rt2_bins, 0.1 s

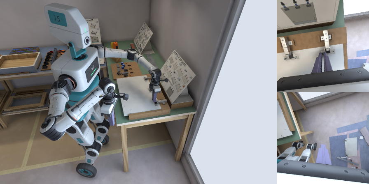R 379 -340 279, 0 0 -100, 0 -100 0, 0. L 566 142 58, 0 0 -100, 40 -92 0, 8. Base. Camera 636 -933 1028, -14 76 -64, 98 19 1

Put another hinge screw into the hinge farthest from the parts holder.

0 128 128 128 128 128 128 255 128 128 128 128 128 128 209 128 128 128
